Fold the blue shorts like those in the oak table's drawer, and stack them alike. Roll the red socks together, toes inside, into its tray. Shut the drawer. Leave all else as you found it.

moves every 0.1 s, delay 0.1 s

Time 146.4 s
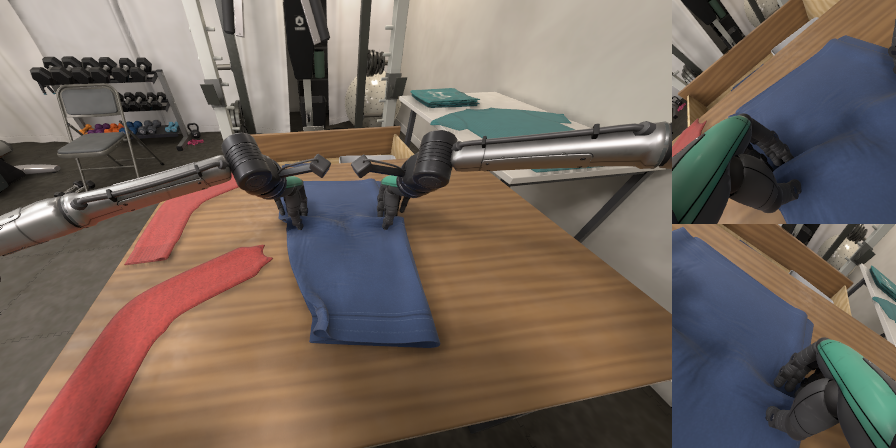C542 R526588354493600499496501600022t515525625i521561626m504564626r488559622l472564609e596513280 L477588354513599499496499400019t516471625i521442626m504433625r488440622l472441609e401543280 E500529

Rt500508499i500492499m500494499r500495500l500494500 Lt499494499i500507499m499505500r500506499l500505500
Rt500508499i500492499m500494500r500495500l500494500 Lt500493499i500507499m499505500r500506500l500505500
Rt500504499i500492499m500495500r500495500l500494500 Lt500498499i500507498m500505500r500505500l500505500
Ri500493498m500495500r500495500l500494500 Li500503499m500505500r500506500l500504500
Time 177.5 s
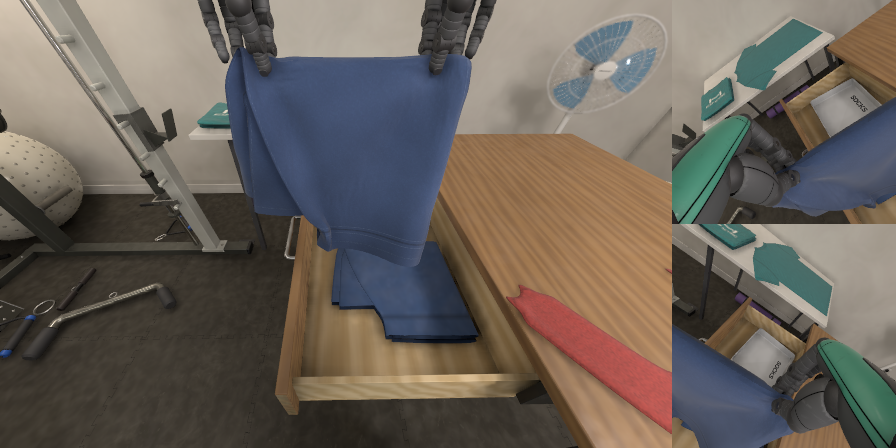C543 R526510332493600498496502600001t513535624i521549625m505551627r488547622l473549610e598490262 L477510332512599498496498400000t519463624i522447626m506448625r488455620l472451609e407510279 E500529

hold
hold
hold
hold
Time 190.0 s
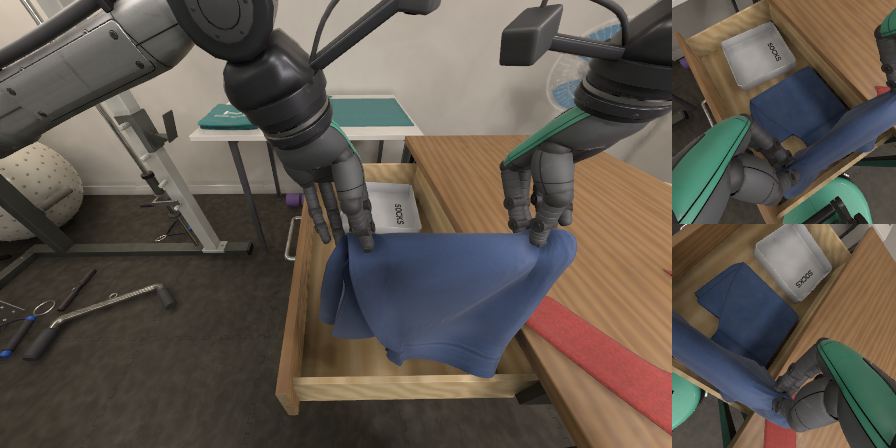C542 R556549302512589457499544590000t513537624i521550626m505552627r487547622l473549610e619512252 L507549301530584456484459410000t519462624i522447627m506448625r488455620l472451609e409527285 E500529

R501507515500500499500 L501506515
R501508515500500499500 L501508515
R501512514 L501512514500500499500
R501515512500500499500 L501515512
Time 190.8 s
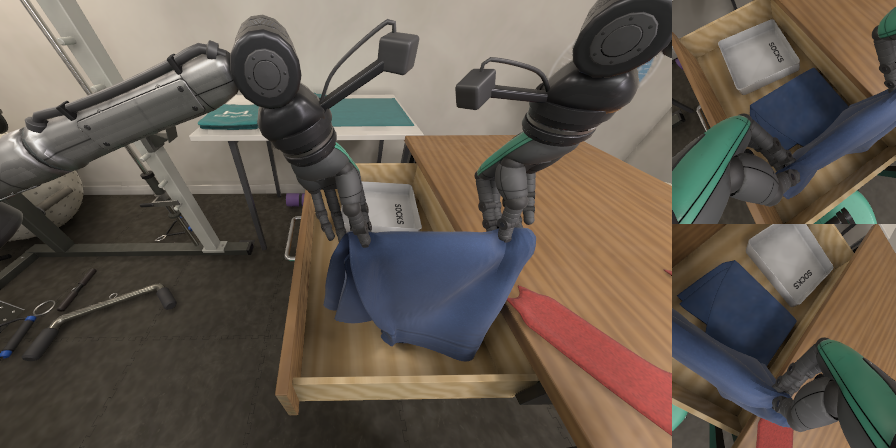C543 R556560312515589457500543590000t513537623i521550626m505552627r487548622l473549610e616513257 L508560310531584455484459410000t519462624i522447627m506448625r488455620l472451609e410533286 E500529

R501523508e499506505 L500522508501499499500
R501523508501500499500e499505505 L501523508
R501523507e499506505 L501522507501500499500
R501523507501500499500e499506505 L501523506501500499500
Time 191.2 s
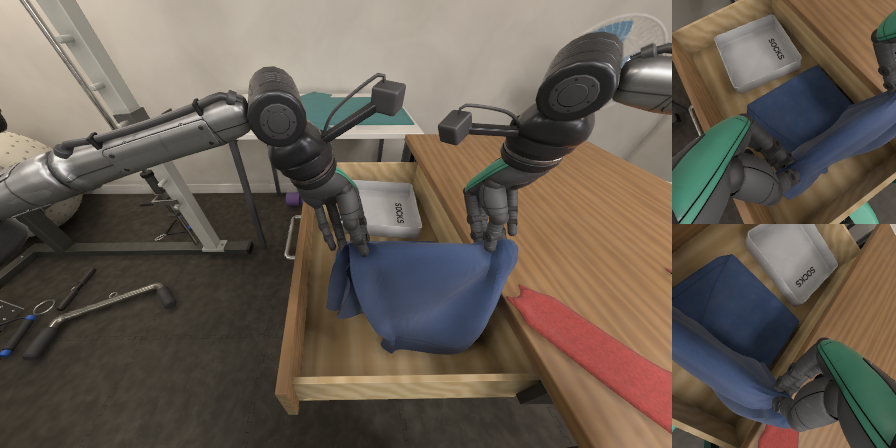C543 R557569315516589458500543590000t513537623i521550626m505552627r487548622l473549610e616515259 L508569314532584456484459410000t519462624i522447627m506448625r488455620l472451609e409537285 E500529

R501523507501500499500e498504505 L500522507
R501521508501500499500 L501521509501499499500
R502520509501500499500 L500520510
R502519511 L501518510500500499500
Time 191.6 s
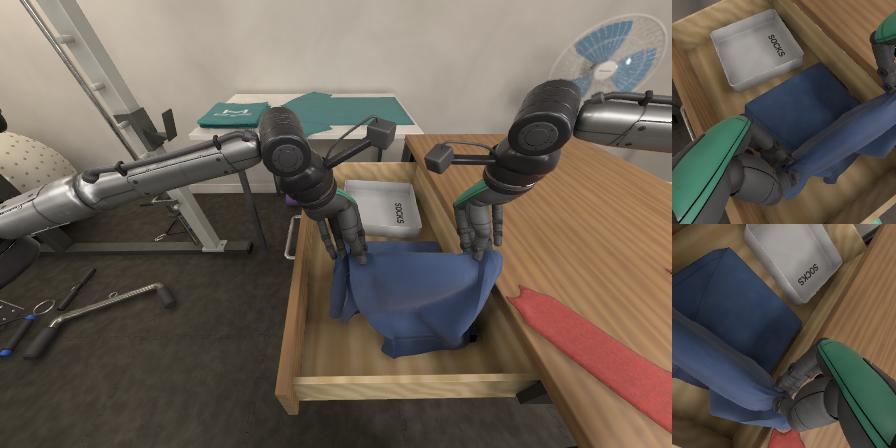C543 R557578318517589458501542591000t513537623i521550626m505552627r487548622l473549610e615517261 L508578317533584457484460410000t519462624i522447627m506448625r488455620l472451609e409541285 E500529

R501518512501500499500 L501517512500500499500
R501518513 L501518514
R501517515500500499500 L500517515
R501516517500500499500 L501516516
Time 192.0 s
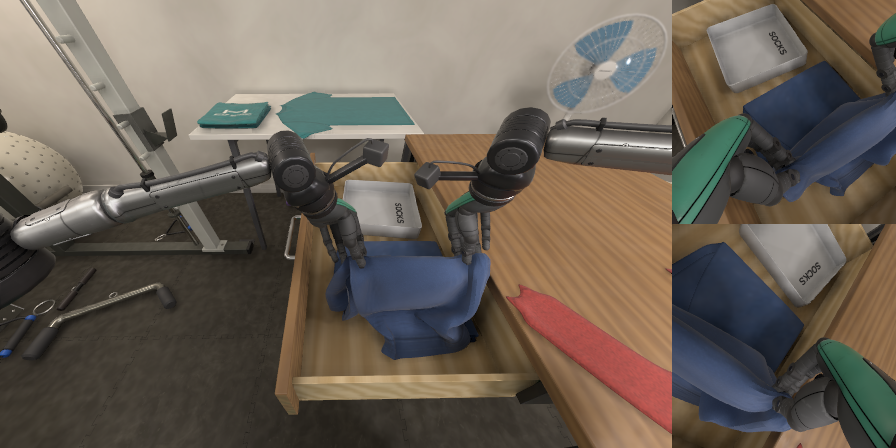C543 R557586323517589459501542591000t513538623i521550626m505552627r487547622l473549610e613518265 L509586322534584457484460410000t519462624i522447627m506448625r488455619l472451609e411545286 E500529

R501515518 L501515518
R501514518501500499500 L501514519
R501513518 L500513519
R501511518501500498500 L500511518
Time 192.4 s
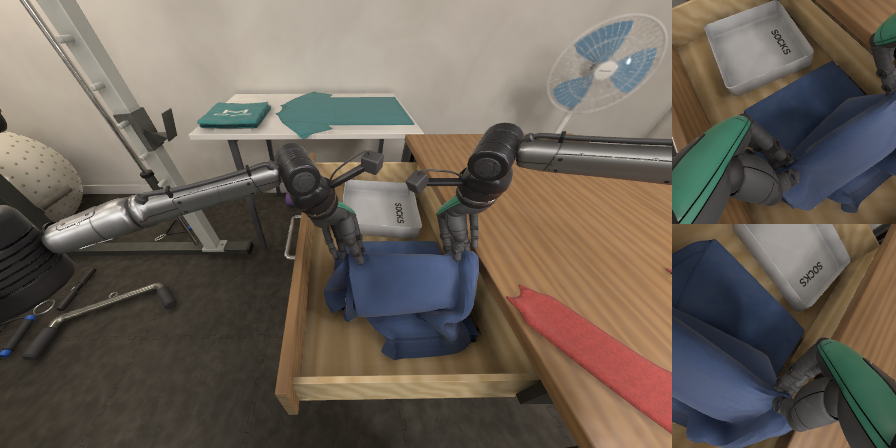C543 R557592331519589459502542591000t513538623i521550626m505552627r487547622l473549610e609520270 L509592329534584457484460410000t519462624i522447627m506448625r488455619l472451609e414547287 E500529

R501509517e489499511 L500509516
R501507515 L500507514
R501505512 L500505511
R501504508 L500505508
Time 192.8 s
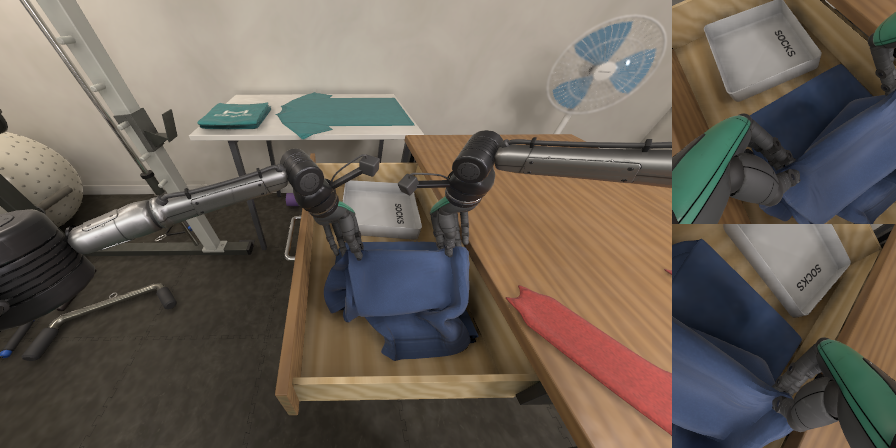C542 R558596338520589459502541591000t513538623i521550626m505552627r487547622l473549610e605521274 L509596336534584457483460410000t519462624i522447627m506448625r488455619l472451609e418549288 E500529

L500502505
R500500501 L500500502
hold
hold
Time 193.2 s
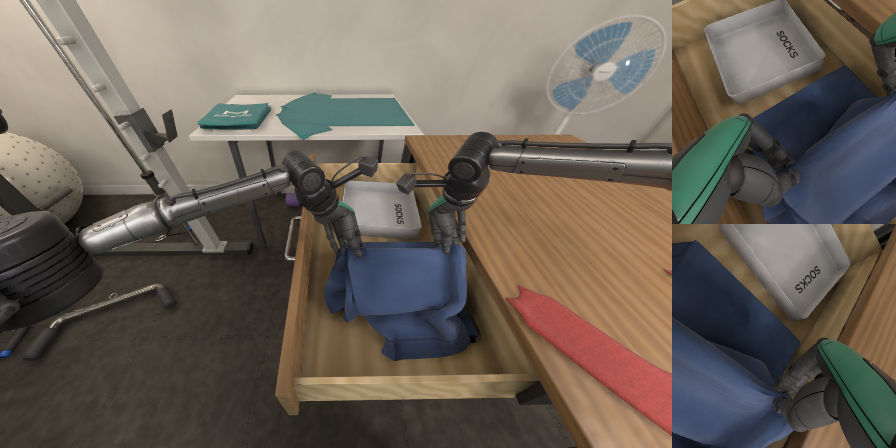C542 R558597339520589459502541591000t513538623i521550626m505552627r487547622l473549610e604521275 L509598338534584457484461410000t519462624i522447627m506448625r488455619l472451609e418549288 E500529

hold
hold
R501500503 L500499503
R501500507 L500500507
R500500512500500499500 L500500512
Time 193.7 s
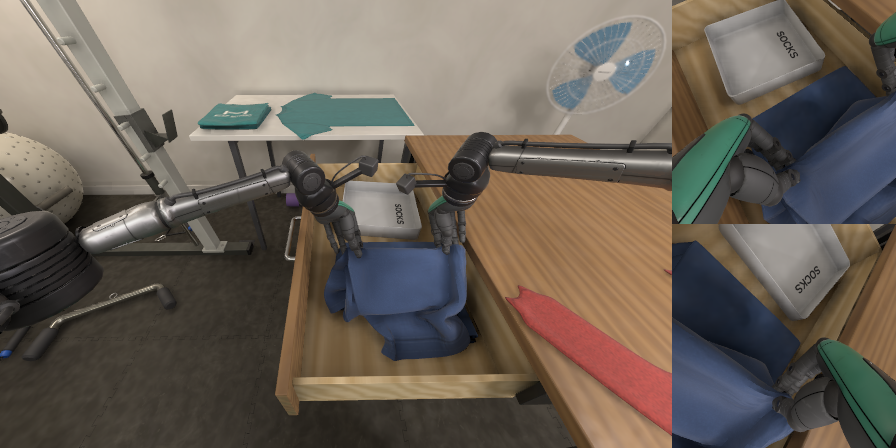C542 R558597340520589459502541591000t513538623i521550626m505552627r487547622l473549610e604522276 L509597339534584457484461410000t519462624i522447627m506448625r488455619l472451609e419549288 E500529

R500500516 L499501516
R500500517 L500500517
R500501517 L500501517e510497505
R501501517 L500500517
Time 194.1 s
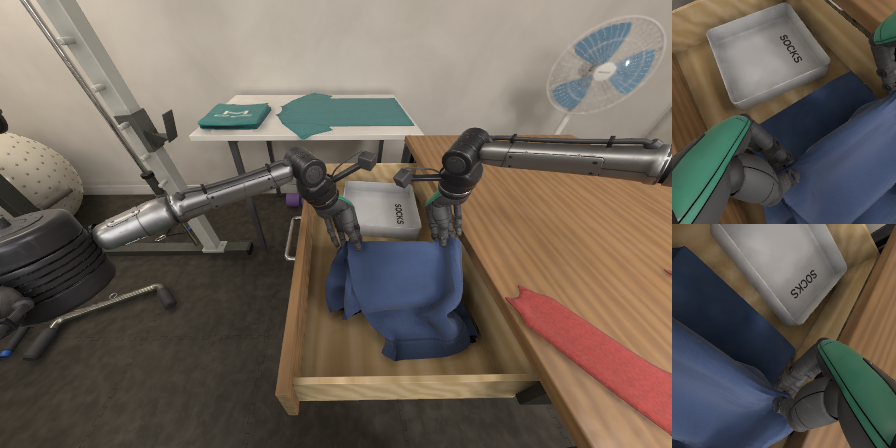C542 R558598346520589459503541591000t513538623i521550626m505552627r488547622l473549610e600523279 L509598345534584457484460410000t519462624i522447627m506448625r488455619l472451609e423549290 E500529

R501501518500500499500 L500501518
R501500518 L500500518
R500500517e486499509 L500501518
R500500517 L500501517
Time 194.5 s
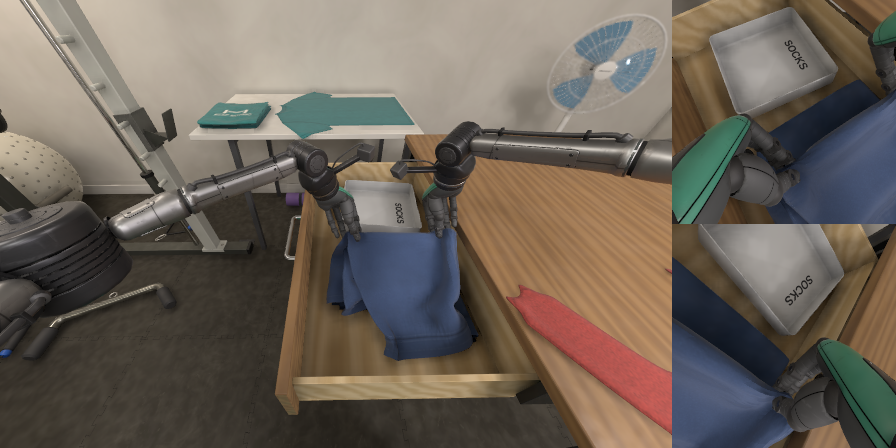C543 R558598354521589458503542591000t513538623i521550626m505551627r488547622l473549610e594524283 L509598353534584457484460410000t519462624i522447627m506448625r488455619l472451609e428548291 E500529

R501500517 L500500516
R501501514 L500500513
R500500510 L500500510
R500500505 L500500506
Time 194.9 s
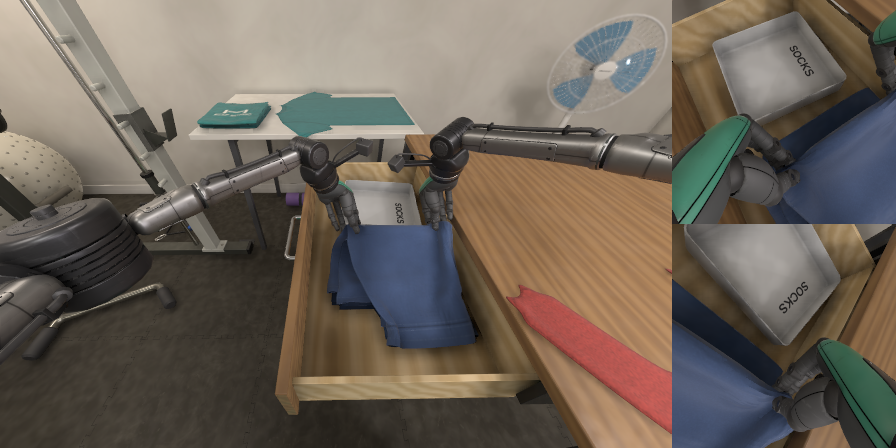C543 R558598360521589459503542591000t513538623i521550626m505552627r488547622l473549610e590525286 L509598359534584457484460410000t519462624i522447627m506448625r488455619l472451609e433548292 E500529

hold
hold
hold
hold
hold
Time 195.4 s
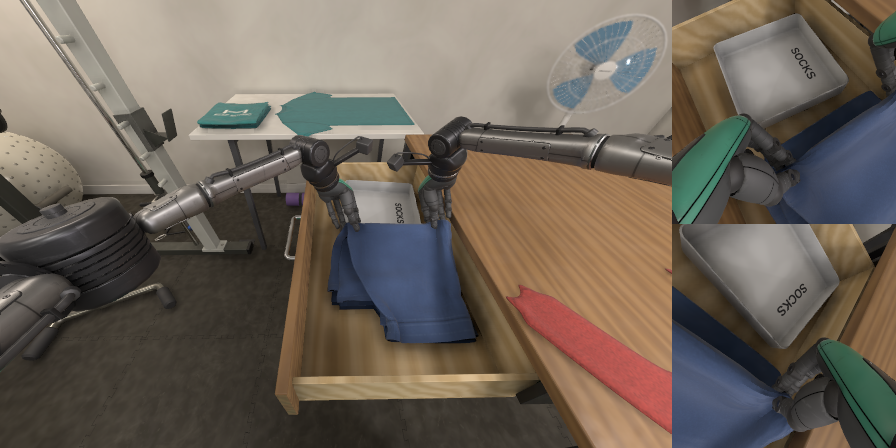C543 R558598361521589459503541591000t513538623i521550626m505552627r488547622l473549610e589525286 L509598359534584458484461409000t519462624i522447627m506448625r488455619l472451609e434548292 E500529

hold
R501502501 L500502501
R501505503501500499500 L500506503
R501510506 L500510505501500500500
R501513507501499500500 L500513507
R501515507502499500500 L500515507502499500500
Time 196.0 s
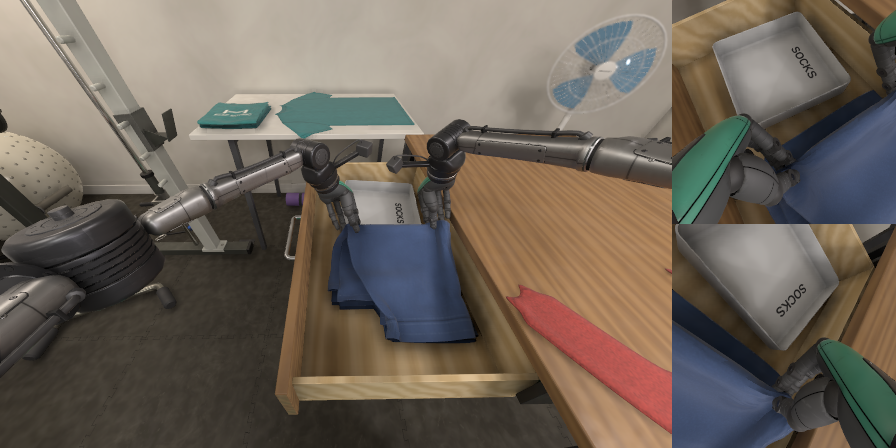C543 R558601362522589460503541591000t513538623i521550626m505552627r488547622l473549610e588527287 L509601361534584458484462409000t519462624i522447627m506448625r488455619l472451609e436549292 E500529

R501515507 L501515507
R501516506502500500500 L501515507502499499500
R501516506502500500500 L501515506
R502517506502500500500 L500516505502499500500
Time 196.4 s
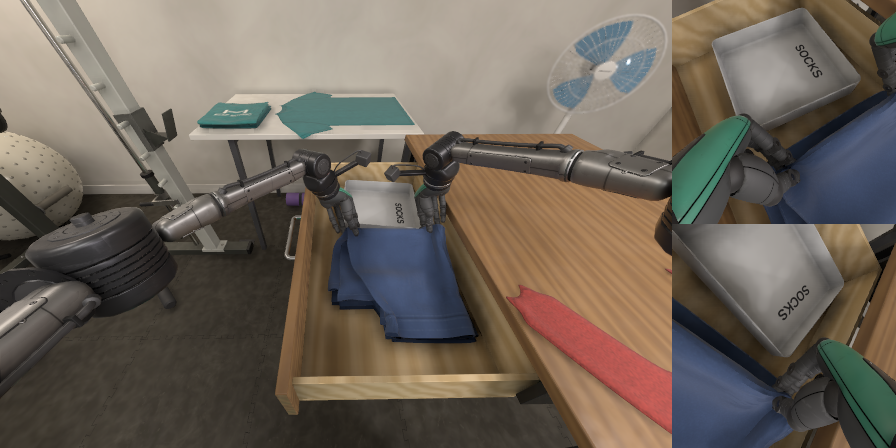C543 R558607365522590462502538592000t513538623i521550626m505552627r488547622l474549609e586531288 L509608364534585460485463408000t519462624i522447627m506448625r488455619l472451609e439552292 E500529

R502517505503499500500 L500516505503499500500
R502517504503499500500 L500516505503499500500
R501515504503499500500 L501515504503499500500
R501513503502500500500 L500513503
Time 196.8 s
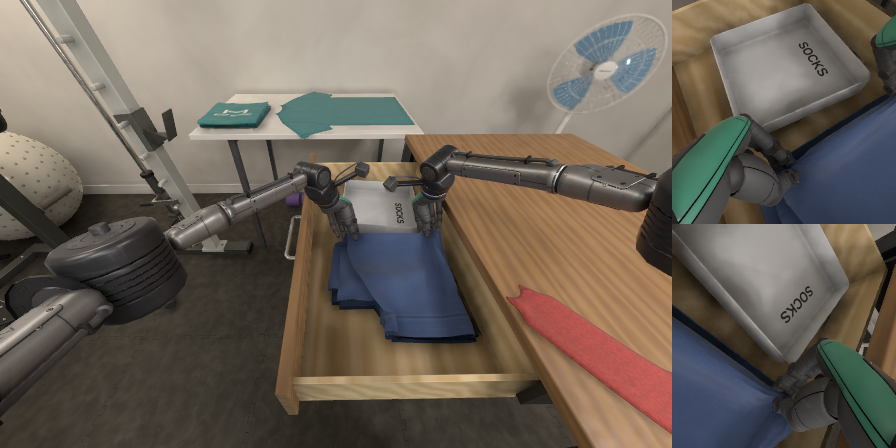C543 R558614367522591465502535594000t513538623i521550626m505552627r488547622l473549610e585534289 L510615366535586463486466407000t519462624i522447627m506448625r488455619l472451609e441555291 E500529

R501510502e497502501 L500510502502499500500
R501506501501500500500 Le499499500
hold
L499500500
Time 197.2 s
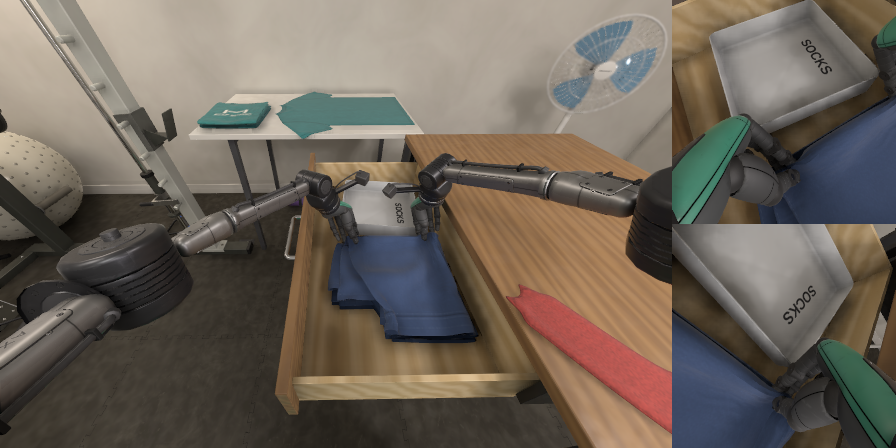C543 R558618369522592467501533594000t513538623i521550626m505551627r488547622l473549610e584535289 L510618367535587466487468406000t519462624i522447627m506448625r488455619l472451609e442555291 E500529

hold
hold
hold
Rt507536481i497478488m500487492r500501500l499502500 Lt501464480i496526487m499510494r500499500l500498500
Rt504519492i499492496m500497496r499508500l498507500 Lt498481492i498511495m499501498r499491502l499493501
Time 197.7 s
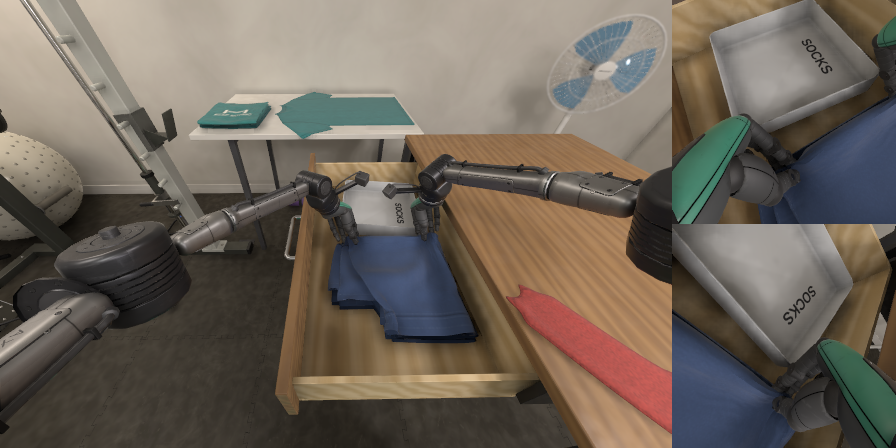C543 R558618369522592467501533594000t513538623i522550626m508552627r487548622l473550610e584535289 L510618367535587466487468406000t519462624i522447627m506447625r488455619l472450609e441555292 E500529

Rt502499500i500511501m498509498r500515500l498515500 Lt496502499i499493499m498491499r499486502l499484501
Rt502490501i499514500m497512498r500515499l500514500 Lt496510501i499487500m499488500r499483502l500484500
Rt502487502i499516500m498511499r501511499 Lt495512501i499487499m499489500l501488499
Rt501488501i499509499l501506500 Lt497511501i499492498r500492500l501495499
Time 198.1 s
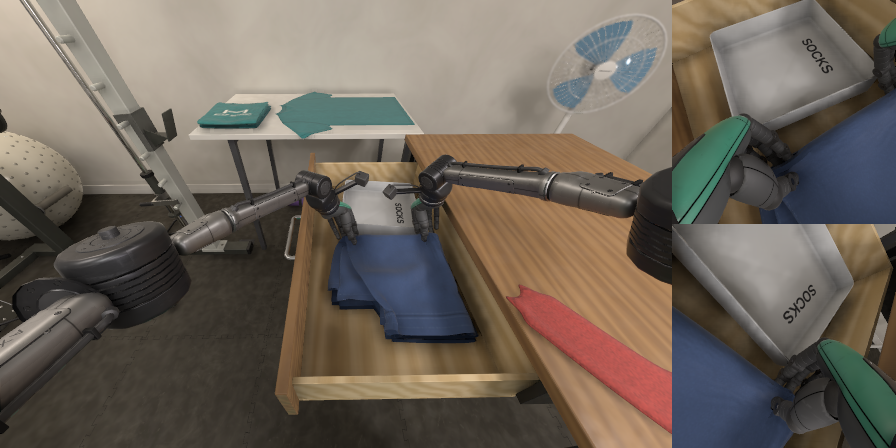C543 R559618368522592467501534594018t515531624i521564626m504564625r487564621l472564610e584535289 L509618367535587466487468406019t516469624i521435626m504436625r487438622l472434610e441555291 E500529

Rt500496500i500502499m500502500 Lt498507500i500499499m500498500
Rt500501500m500501500 Lt500501500i500502500m500501500
Ri500498500 Lt501498500
Rt500503500i500501500r500499500l500499500
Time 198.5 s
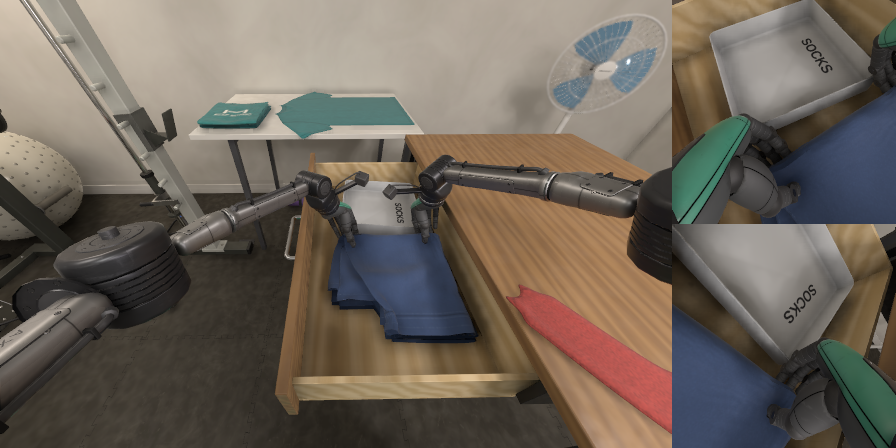C543 R558618368522592467501533594023t515528624i521566625m504566625r488566621l473568610e584535289 L509618367535587466487468406024t515473624i521434625m504435625r487434621l472432609e441555291 E500529

Rt500507499i500498500m500498500r500495500l500495500 Lt501493499i500503499m500501500r500504500l500504500
Rt501512497i500495499m500497499 Lt501485496i500508498m500504499r500506500l500505500
Lt502483495i500509498m500505499
Rt500504499i500498500m500498500r500498500l500498500 Lt501490497i500505499l500503500
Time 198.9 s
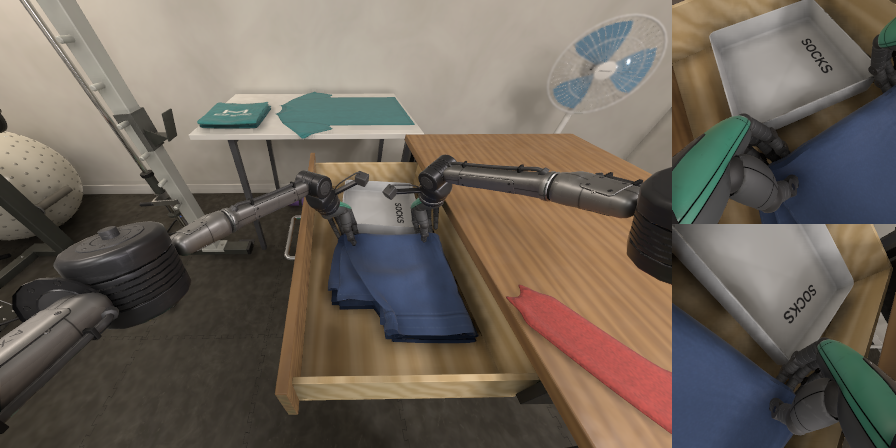C543 R558618368522592467501533594010t516538622i521562624m504563624r488561621l473563610e584535289 L510618367535587466487468406008t516462622i521440624m504438624r487439621l472437609e441555291 E500529

Rt499498500 Lt500498500i500502500r500502500l500503500
Rt499497501i500501500r500498500 Lt499502501i500501500r500502500
Rt499497501i500501500l500498500 Lt499503501i500500501m500500501r500502500l501502500
Rt500497501 Lt499503501r500502500l501502500
Lt500503501
Lt500502501r500502500
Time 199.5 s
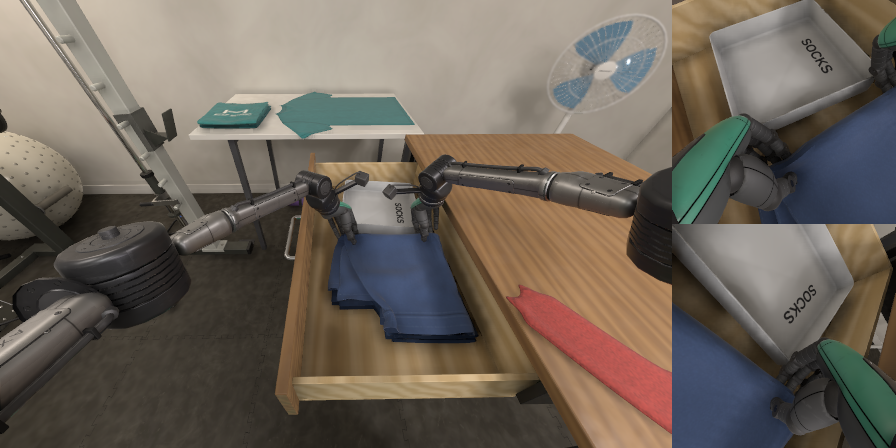C543 R558618368522592467501533594014t515534623i521563625m504562625r488559621l473560610e584535289 L509618367535587466487468406011t515466623i521439625m504439625r487443621l473441609e441555291 E500529

Rt500498500i500501500 Lm500501500l500501500
R499499500t500498501 L500499500t500501501
R499495501 L499495501r500501500
R498489503501500500500 L499489503501500500500l500501500
R498482505502500500500 L498482505502499500500m500501500r500501500
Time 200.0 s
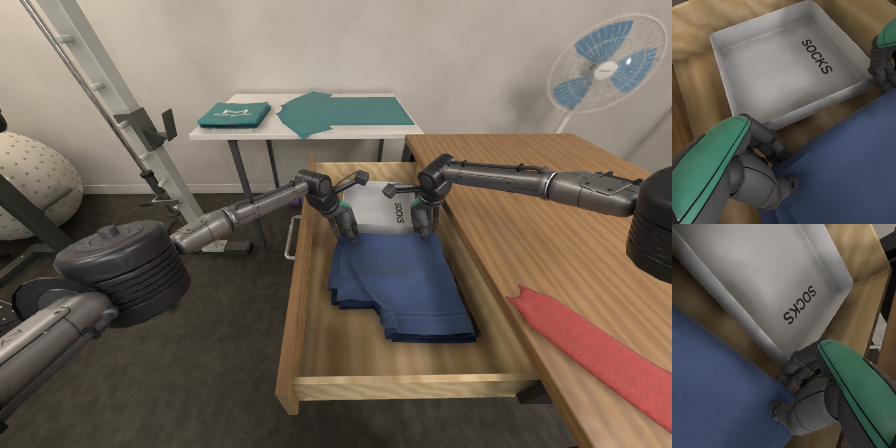C543 R558616369522592467501533594016t515532624i521564625m504562625r488559621l473560610e584534289 L509616367535587466487469406012t515467624i521440625m504440625r487444621l473442609e441555292 E500529

R498478505502499501500t500496500i500501500m500503500r500507500l500507500 L497477506502499500500i500501500r500501500l500501500
R498474504503499501500 L497474504503499500500l500501500
R498472502504499501500t500497500l500506500 L498472502503499501500r500501500
R499472499504499502500 L498472499504498502500t500502500i500498500m500497500r500492500l500493500
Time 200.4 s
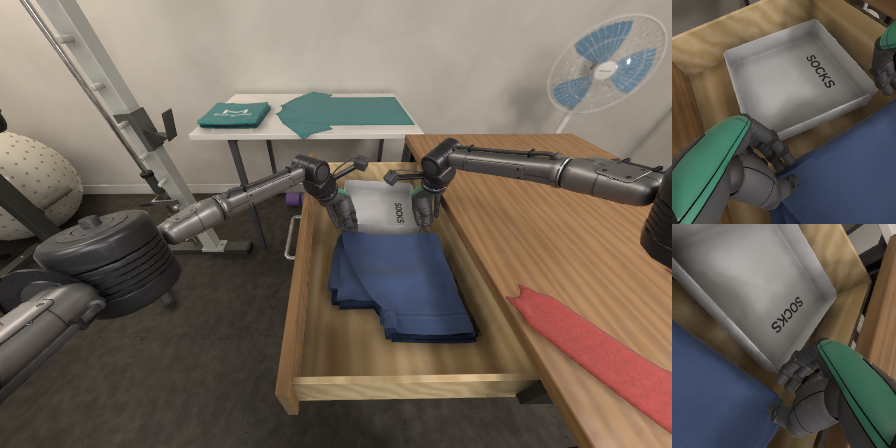C543 R557606371521594472500529596021t515528624i521565625m504565625r488565621l473567610e586530288 L508607369535589470488472405011t515466624i521440625m504440625r487445621l473443609e438551292 E500529

R499471498505499503500 L498471498505498502500t500505500i500494500m500494500r500491500
R499472496505500503500e514484491 L496472496505498503500r500490500l500492500e484484501
R498472496505500503500e513483490 L495471496505499503500l500494500e484483500
R498472495505499503500 L494471494505499502500i500499500e484484499
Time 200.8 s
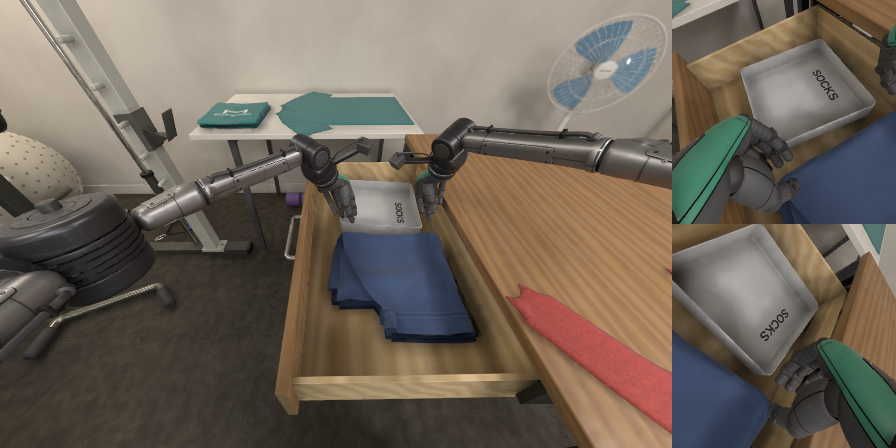C543 R557595370518596479498522598022t515528624i521565625m504565625r488566621l473568610e592524284 L507595369532592477492479403021t515471624i521435625m504435625r487435621l472434609e432544293 E500529

R497471493505499503500 L493472493505498502500
R497471491505499503500 L492471492506498502500
R498472490505499503500 L492473490505498503500
R499474490505499502500 L492473490505499503500
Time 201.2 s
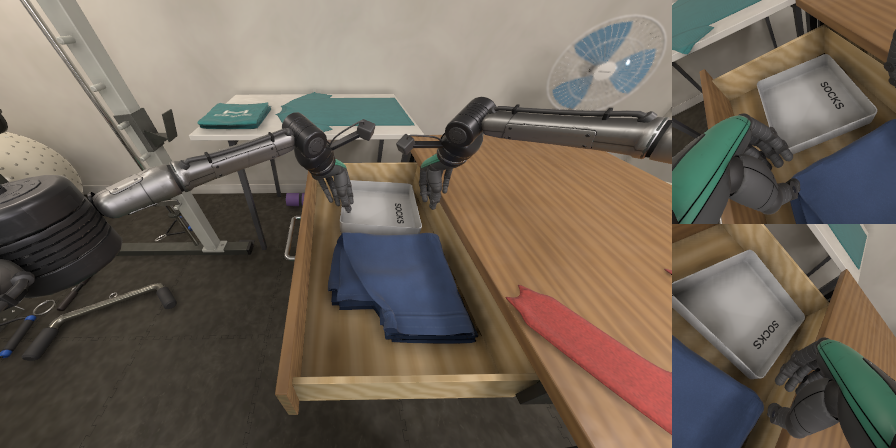C543 R556584367514598486496515599022t515528624i521565625m504565625r488566621l473568610e598519280 L504584366530594485495486401022t515471624i521435625m504435625r487434621l472432609e425540292 E500529

R498476489505499502500 L492476489504499502500
R498480490504499502500 L493480490504499502500
R499485491502500502500 L495486492
R500492495 L498492496
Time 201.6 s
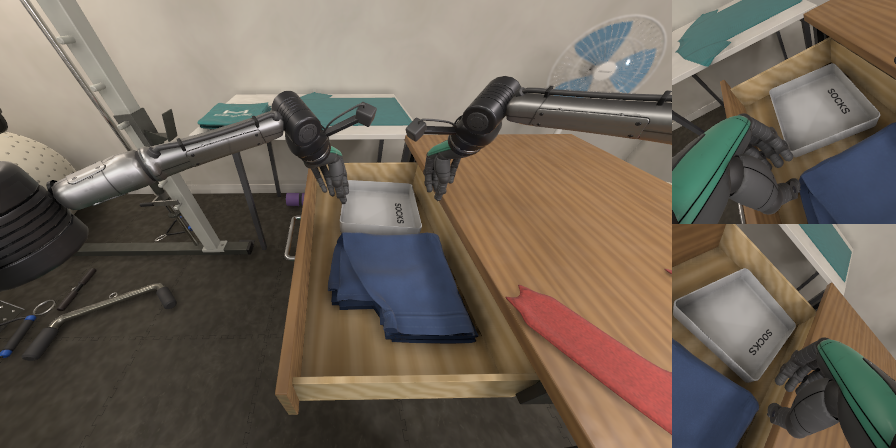C543 R555576364511599492495509599022t515528624i521565625m504565625r488566621l473568610e603517275 L501576362528596491497492400022t515471624i521435625m504435625r487434621l472432609e420536290 E500529

L499498498500500500500
L500500500
hold
hold
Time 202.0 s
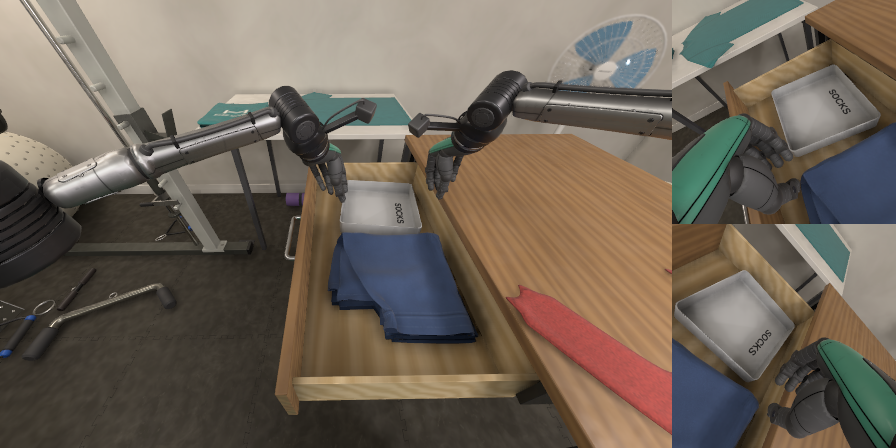C543 R555575363511599492495509599022t515528624i521565625m504565625r488566621l473568610e604517274 L501575362528596491497492400022t515471624i521435625m504435625r487434621l472432609e419536290 E500529

R500503499 L502503499
R501508500 L504508499
R502515500501500499500 L506514500500500499500
R503520500501500498500 L508518500e504505501
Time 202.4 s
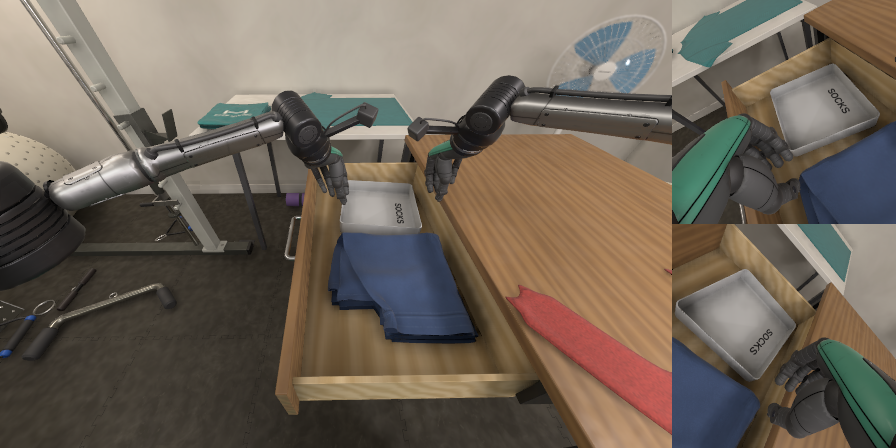C543 R555578363511599492495508600022t515528624i521565625m504565625r488566621l473568610e604518275 L502578362528596491497492400022t515471624i521435625m504435625r487434621l472432609e420537290 E500529

R503523499 L509521499
R502524499500500498500e499504502 L509523499501500499500
R502525499500500498500 L508525499
R502525500501500498500 L508525499500499498500
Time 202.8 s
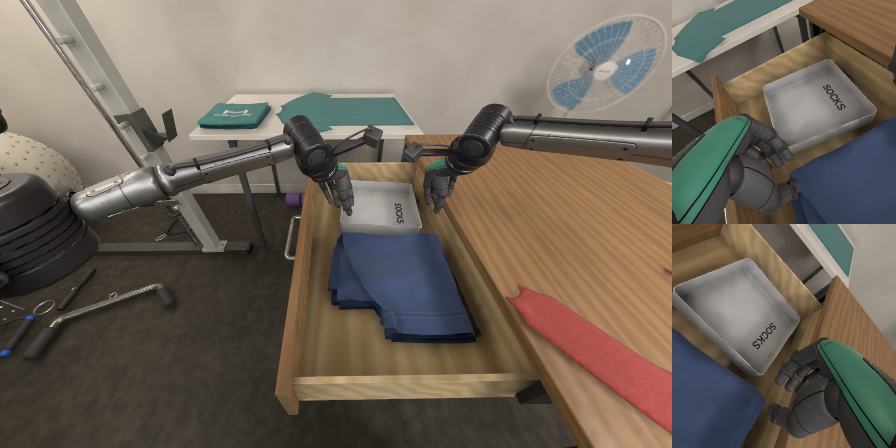C543 R556589363514599492495508600022t515528624i521565625m504565625r488566621l473568610e603520275 L506588361529595492497492400022t515471624i521435625m504435625r487434621l472432609e422541291 E500529

R502525500501500498500 L507523500
R502525499501500498500 L507525499501500499500e505509499
R502525499501500498500 L505525499501500499500e504509499
R502525499501500498500 L504524500e503510499
